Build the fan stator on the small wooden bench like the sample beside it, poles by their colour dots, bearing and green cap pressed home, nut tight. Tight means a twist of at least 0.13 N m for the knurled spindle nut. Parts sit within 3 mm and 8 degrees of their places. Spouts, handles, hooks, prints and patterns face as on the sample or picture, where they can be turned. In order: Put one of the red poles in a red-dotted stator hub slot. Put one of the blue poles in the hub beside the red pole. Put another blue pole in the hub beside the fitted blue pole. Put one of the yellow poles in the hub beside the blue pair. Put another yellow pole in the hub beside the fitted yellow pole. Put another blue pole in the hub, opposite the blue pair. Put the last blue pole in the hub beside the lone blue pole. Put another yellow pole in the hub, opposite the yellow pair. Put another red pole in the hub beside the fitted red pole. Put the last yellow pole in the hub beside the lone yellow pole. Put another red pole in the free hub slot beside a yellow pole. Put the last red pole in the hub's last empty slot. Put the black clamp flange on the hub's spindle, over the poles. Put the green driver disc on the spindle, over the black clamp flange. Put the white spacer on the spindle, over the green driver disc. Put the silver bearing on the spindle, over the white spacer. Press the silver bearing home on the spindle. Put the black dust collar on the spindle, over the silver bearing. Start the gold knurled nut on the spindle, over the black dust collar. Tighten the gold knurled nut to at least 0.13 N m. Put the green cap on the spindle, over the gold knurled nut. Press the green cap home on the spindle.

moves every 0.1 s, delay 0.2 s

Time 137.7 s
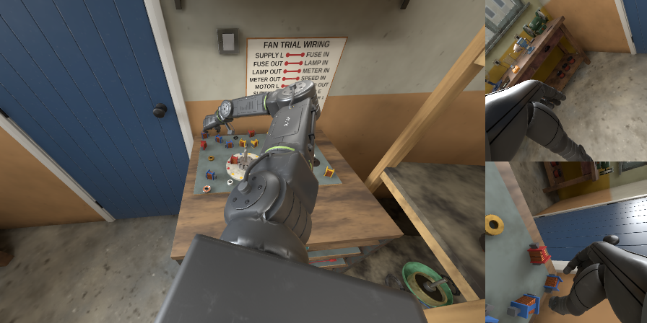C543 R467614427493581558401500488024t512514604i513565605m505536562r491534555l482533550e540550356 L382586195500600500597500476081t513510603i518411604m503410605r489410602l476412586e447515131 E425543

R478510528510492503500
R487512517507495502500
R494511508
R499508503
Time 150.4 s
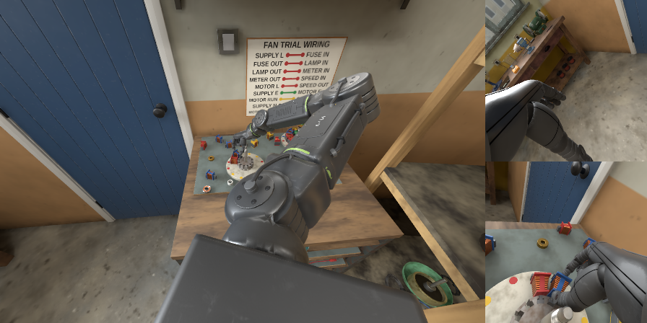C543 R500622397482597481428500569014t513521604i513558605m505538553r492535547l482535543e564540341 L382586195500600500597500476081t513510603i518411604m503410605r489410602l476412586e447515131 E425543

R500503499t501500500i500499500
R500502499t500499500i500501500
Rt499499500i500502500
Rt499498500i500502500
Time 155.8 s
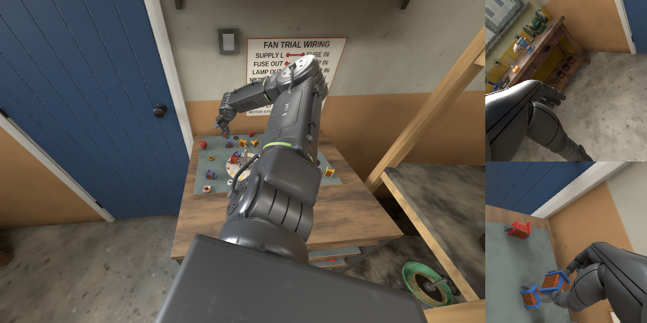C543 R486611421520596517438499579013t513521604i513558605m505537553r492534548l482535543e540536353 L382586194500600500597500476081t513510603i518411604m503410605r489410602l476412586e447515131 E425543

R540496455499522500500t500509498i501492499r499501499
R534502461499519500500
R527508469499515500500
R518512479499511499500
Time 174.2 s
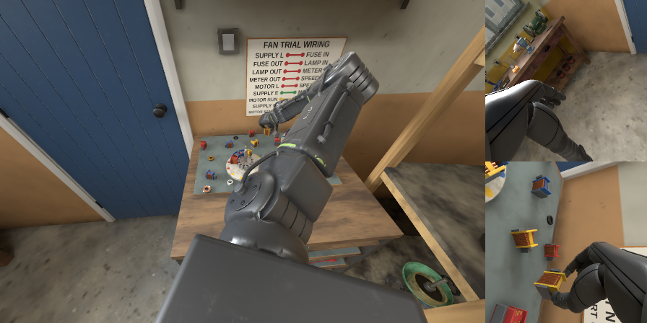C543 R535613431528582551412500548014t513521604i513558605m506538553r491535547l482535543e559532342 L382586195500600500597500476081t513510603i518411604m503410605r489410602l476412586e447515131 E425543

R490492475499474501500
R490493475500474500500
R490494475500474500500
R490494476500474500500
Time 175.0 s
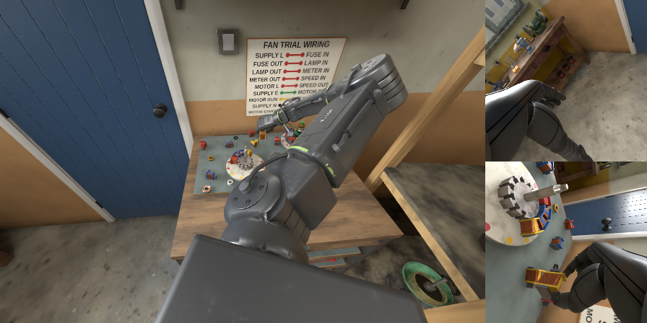C543 R528609416496582557400500493014t513521604i513558605m506538553r491535547l482535543e567532335 L382586195500600500597500476081t513510603i518411604m503410605r489410602l476412586e446515132 E425543

R490498476500474500500
R490499476500474501500
R490500476499474501500
R490501477499474500500
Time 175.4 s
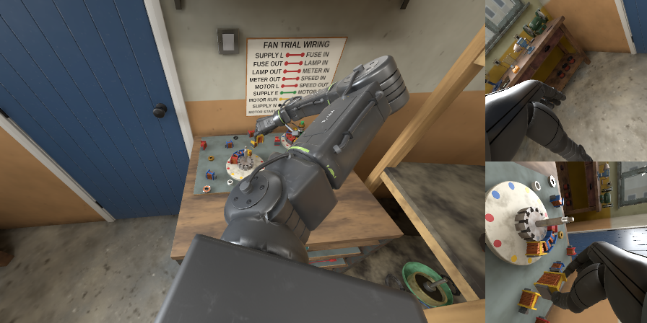C543 R524608409480582554407500464014t513521604i513558605m506538553r491535547l482535543e568532335 L382586195500600500597500476081t513510603i518411604m503410605r489410602l476412586e446515132 E425543

R490504478500475500500
R490508479500477500500
R492511483500482500500
R495513489
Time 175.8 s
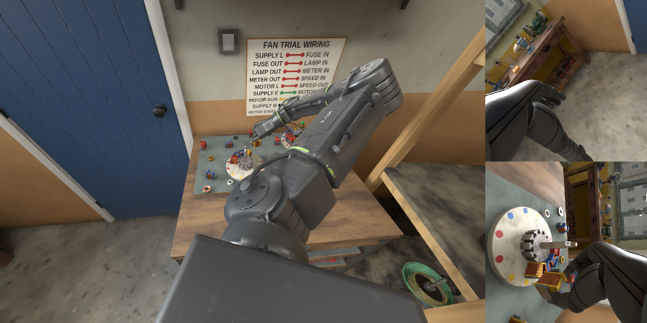C543 R520609401465582545421500439014t513521604i513558605m506538553r491535547l482535543e567534336 L382586195500600500597500476081t513510603i518411604m503410605r489410602l476412586e446515131 E425543

R498510494500495500500
R500506497
hold
hold
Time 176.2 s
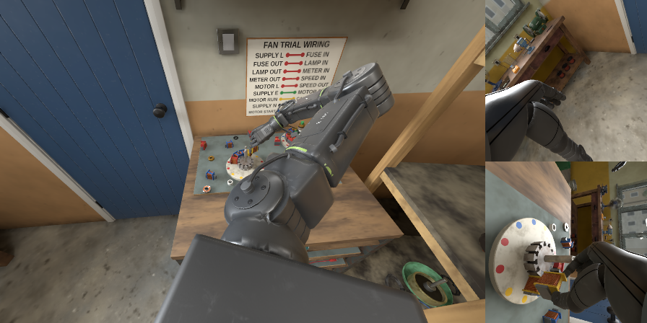C543 R518613397459582540431500428014t513521604i513558605m506538553r491535547l482535543e566536338 L382586195500600500597500476081t513510603i518411604m503410605r489410602l476412586e447515131 E425543

hold
hold
R501501499
R502503499
R502505499
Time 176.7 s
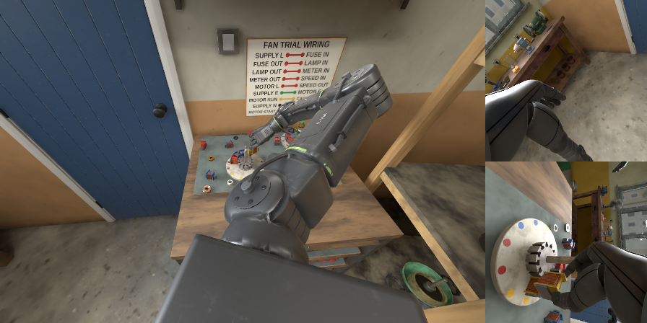C543 R518614397458582539431500427014t513521604i513558605m506538553r491535547l482535543e566537338 L382586195500600500597500476081t513510603i518411604m503410605r489410602l476412586e447515131 E425543

R502506499
R501506499
R501506499
R501505499
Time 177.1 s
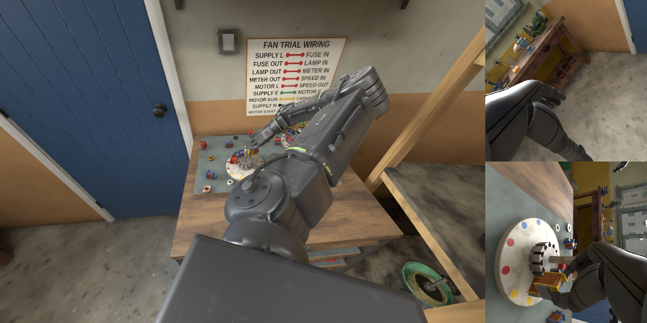C543 R518616397458582539431500427014t513521604i513558605m506538553r491535547l482535543e565537339 L382586195500600500597500476081t513510603i518411604m503410605r489410602l476412586e447515131 E425543

R501505498
R500504498
R500504498e501505501
R500505498e502506500
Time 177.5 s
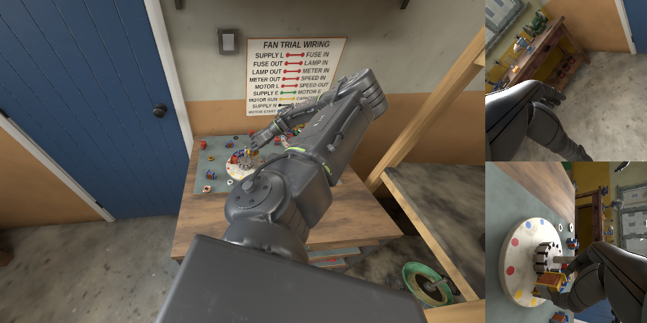C543 R518618396458582539431500427014t513521604i513558605m506538553r491535547l482535543e565539339 L382586195500600500597500476081t513510603i518411604m503410605r489410602l476412586e447515131 E425543

R500505499
R500506499
R500506499
R501506499
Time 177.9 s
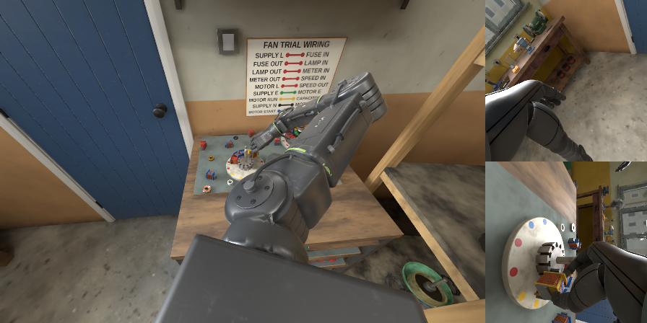C543 R518620396458582539431500427014t513521604i513558605m506538553r491535547l482535543e566540339 L382586195500600500597500476081t513510603i518411604m503410605r489410602l476412586e447515131 E425543

R501506499
R501506499
R501506498t501506499i501494499r500501500
R501505498t500502500i500498500
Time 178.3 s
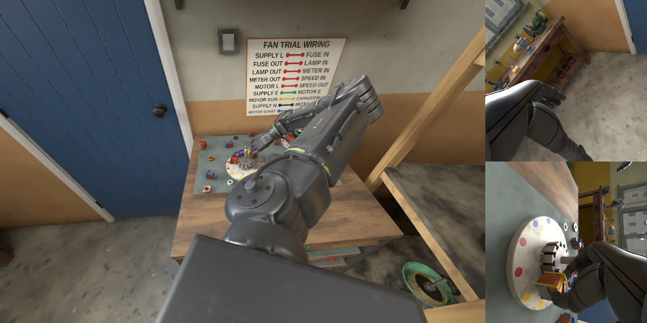C543 R518622396458582539431500427014t513521604i513558605m506538553r491535547l482535543e565542340 L382586195500600500597500476081t513510603i518411604m503410605r489410602l476412586e447515131 E425543

Rt500499500i500501500r500499500
R500501499t500499500i500501500r500499500
Rt500498500i500502500
Rt500498500i500502500
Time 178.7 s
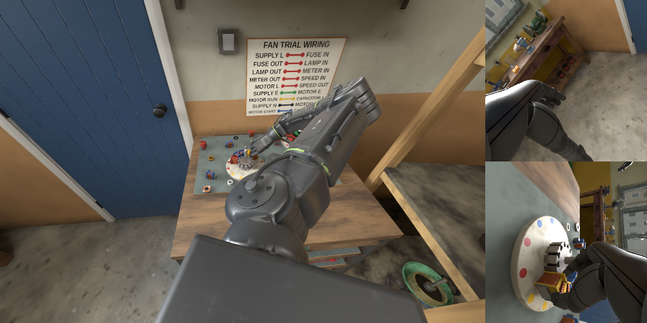C543 R518624396458582539431500427016t513519604i512559605m506538553r492535548l482535543e565543341 L382586195500600500597500476081t513510603i518411604m503410605r489410602l476412586e446515131 E425543

hold
Ri500502500m500499504r500500502l500499503
Rt500499500m500498506r500499505
R501495499t500499500m500499506
R501489501m499500505l501498503
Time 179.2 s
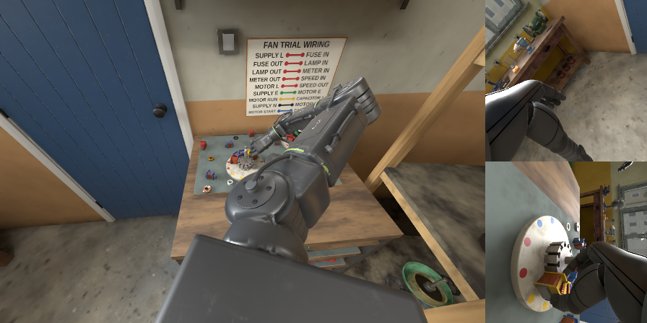C543 R518624396458582539431500427019t513517604i512562605m506537555r492534549l482534545e565543341 L382586195500600500597500476081t513510603i518411604m503410605r489410602l476412586e447515131 E425543

R497482505500502500500r500500502l501499503
R491478512500505500500m500500502
R481478521500509500500t500497500i500503500r500500502
R470481530500512500500m500500501l500500501
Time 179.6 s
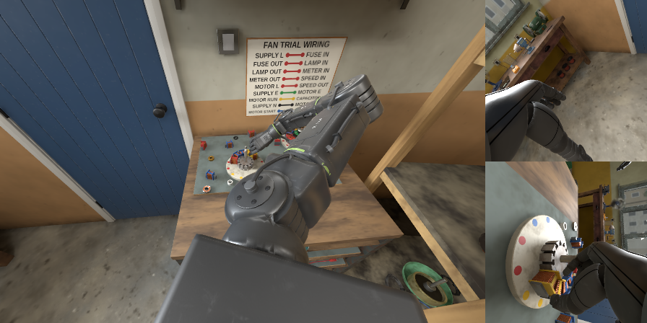C543 R517621397459582540431500428020t513517604i513562605m505536561r492534553l482532548e565542340 L382586195500600500597500476081t513510603i518411604m503410605r489410602l476412586e446515131 E425543

R459486537500515500500i500502500r500500502l500500501
R451490541500517501500r500500501
R449494540501517501500
R452498536501517501500
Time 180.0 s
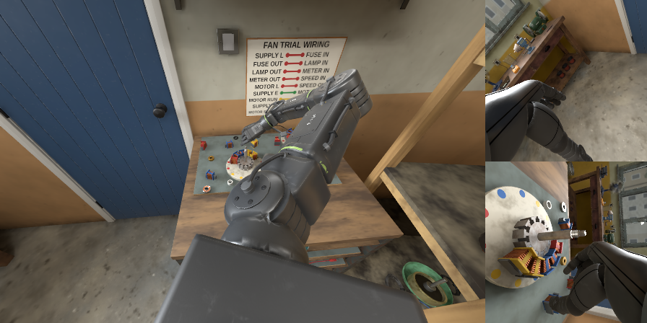C543 R508615407465583544422500438024t512514604i512565605m505536562r492534555l482533550e560540344 L382586195500600500597500476081t513510603i518411604m503410605r489410602l476412586e446515132 E425543

R459503530501514501500
R468508523501512500500
R478511515501508500500
R487513508
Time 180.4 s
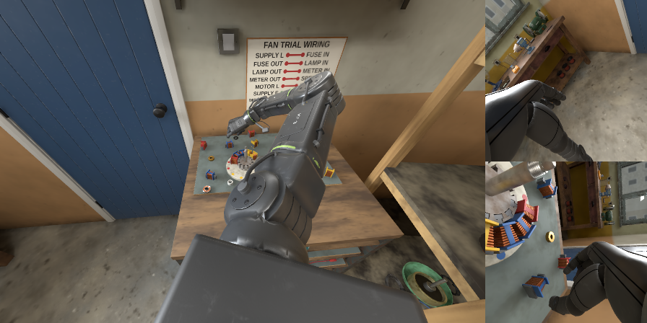C543 R493615419473582550412500452024t512514604i513565605m505536562r492534555l482533550e551543350 L382586195500600500597500476081t513510603i518411604m503410605r489410602l476412586e447515131 E425543

R495510503
R498506500
hold
hold
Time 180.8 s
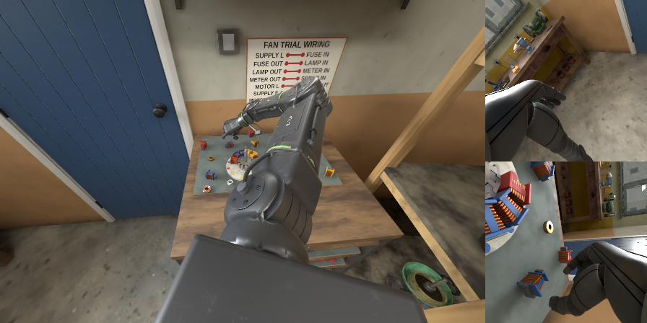C543 R488619422476582551410500457024t512514604i513565605m505536562r492534555l482533550e546546353 L382586194500600500597500476081t513510603i518411604m503410605r489410602l476412586e447515131 E425543

hold
R501507500
R502514500500501500500
R502519501500502500500
R502517501
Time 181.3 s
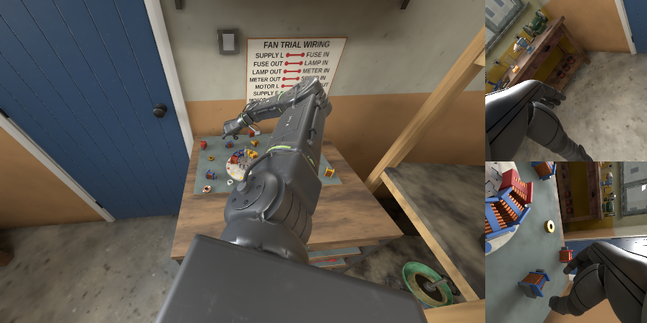C543 R488620422476582552410500457024t512514604i513565605m505536562r492534555l482533550e546547353 L382586195500600500597500476081t513510603i518411604m503410605r489410602l476412586e447515131 E425543

R501513500
R501509499t500503500i500497500
Rt500508500i500491500
R501503499t500504500i500494500
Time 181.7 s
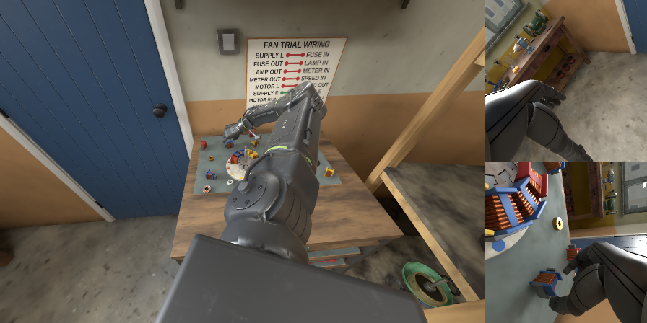C543 R488626423476582552409500459024t512514604i513565605m505536562r492534555l482533550e544550354 L382586194500600500597500476081t513510603i518411604m503410605r489410602l476412586e447515131 E425543

Rt501506500i501494499m500500499r500500499l500500499
Rt501508499i501492498m500500497r500500497l501500498
Ri501492498
Rt501509498i501492498m500500497r500500497l501500498
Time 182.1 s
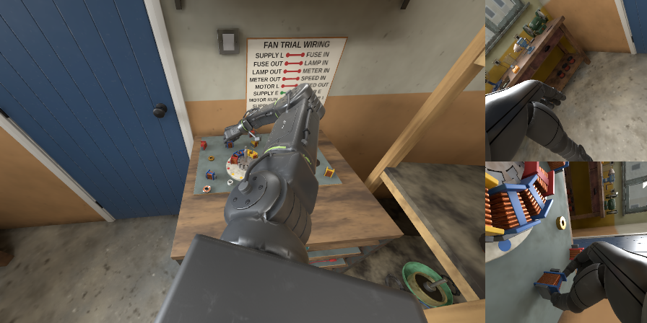C543 R489627423476582552409500459015t513519604i513559605m505536562r492534555l482533550e543551355 L382586194500600500597500476081t513510603i518411604m503410605r489410602l476412586e447515131 E425543

Rm500500497l500500498
Rr500500498l500500498
R501495498m500500497r500500498l500500498
R500488497
R501481494500505500500m500500498r500500498l500501498
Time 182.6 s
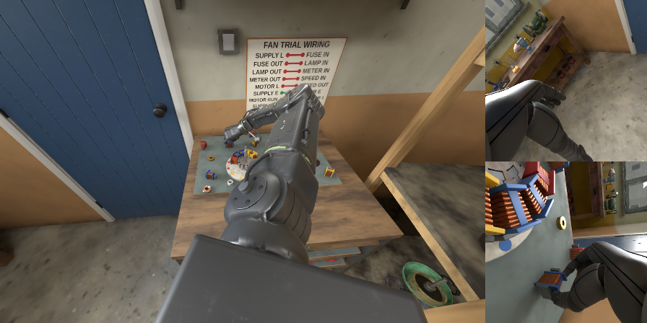C543 R489627423477582552409500459013t513521604i513558605m505536557r492533551l482533546e543551355 L382586195500600500597500476081t513510603i518411604m503410605r489410602l476412586e447515131 E425543

R501476488500512500500
R501474481501519501500m500501498r500501498
R501475475501523501500
R501478471500525501500
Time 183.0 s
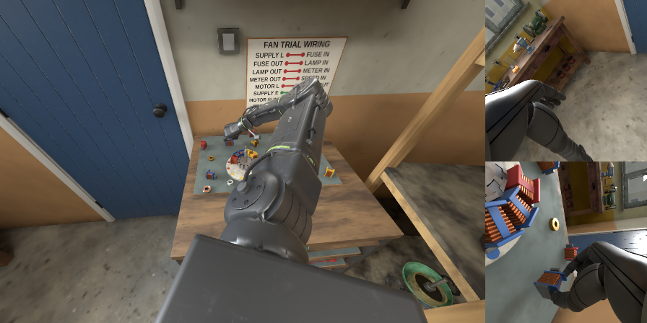C543 R489622421481582553406500465013t513521604i513558605m505537554r492533549l482534544e546547353 L382586194500600500597500476081t513510603i518411604m503410605r489410602l476412586e447515131 E425543

R502481469500525500500
R502484468500525500500
R503486468500525500500
R504488468500526500500
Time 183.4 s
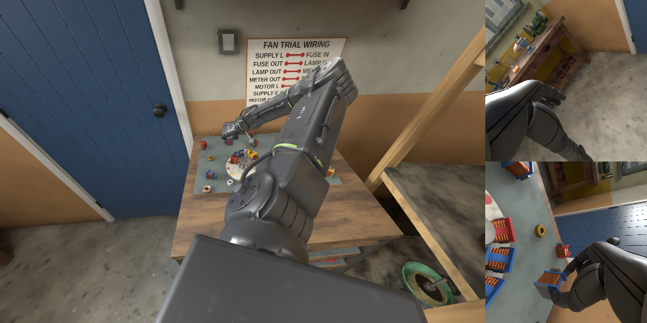C543 R490616413496582557400500492014t513521604i513558605m505537553r492534548l482534544e553535347 L382586195500600500597500476081t513510603i518411604m503410605r489410602l476412586e447515131 E425543

R505489468500526500500e496474490
R506490467500526500500e495477491
R506491467500525500500e494480493
R507492467500525500500
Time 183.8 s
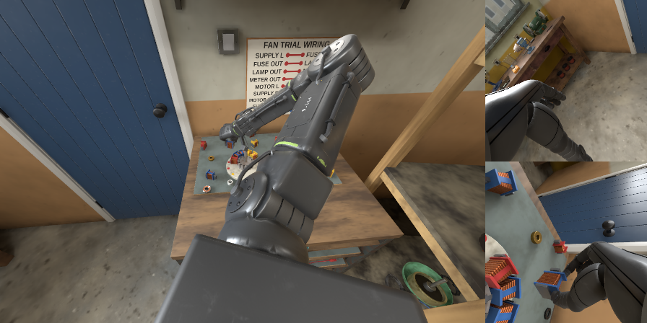C543 R491612403512582556402500521014t513521604i513558605m505537553r492534548l482534544e554526343 L382586195500600500597500476081t513510603i518411604m503410605r489410602l476412586e447515132 E425543

R508493468500525500500
R510494469500526500500
R511496469500526500500
R512497469500526500500
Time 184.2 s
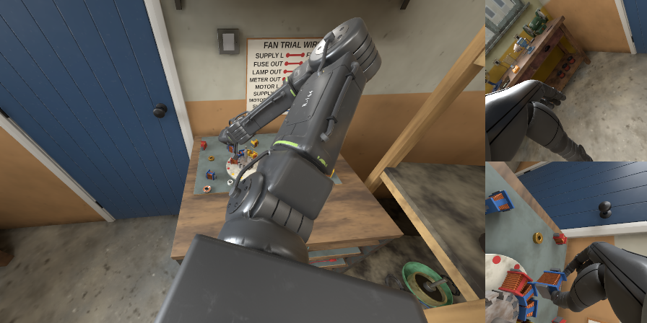C543 R494610392527582550412500548014t513521604i513558605m505537553r492534548l482534544e553520341 L382586195500600500597500476081t513510603i518411604m503410605r489410602l476412586e447515132 E425543

R513498469500525499500
R515499471500525499500
R518501473500526499500
R521504477500526500500e492504507
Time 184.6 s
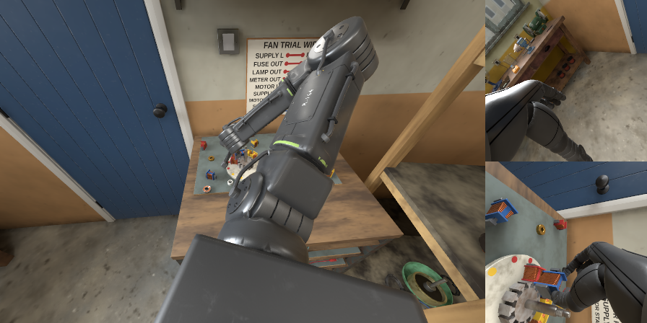C543 R498609382540582541430499571014t513521604i513558605m505537553r492534548l482534544e552520341 L382586195500600500597500476081t513510603i518411604m503410605r489410602l476412586e447515132 E425543

R524507482500526500500e485498507
R525511488500525500500e480495508
R525514496500523499500e478496509
R522515501500518499500e480499509
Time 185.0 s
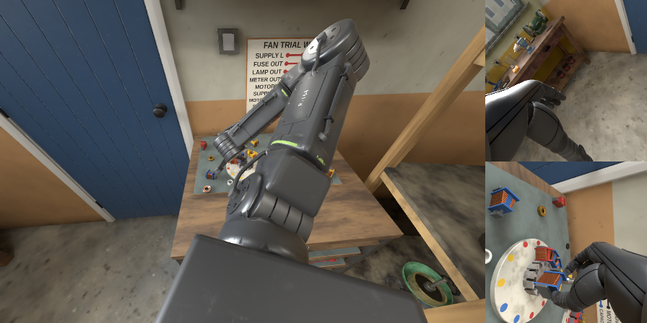C543 R505610375550582527453500588014t513521604i513558605m505537553r492534548l482534544e550521343 L382586195500600500597500476081t513510603i518411604m503410605r489410602l476412586e447515132 E425543

R516514503e484500507
R509511502500505500500e489501505
hold
R502502500
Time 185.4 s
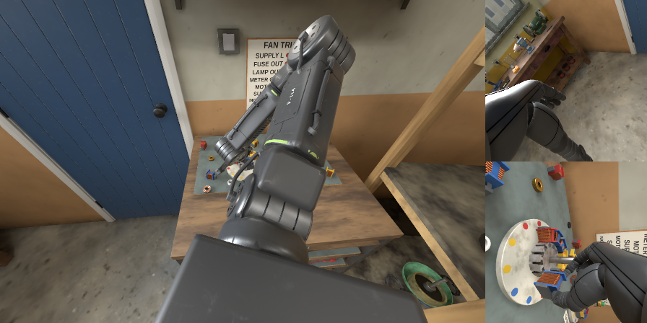C543 R512615374555582517470500595014t513521604i513558605m505537553r492534548l482534544e543520345 L382586195500600500597500476081t513510603i518411604m503410605r489410602l476412586e447515131 E425543

hold
hold
hold
R500500499
R499502499500501500500e494501503
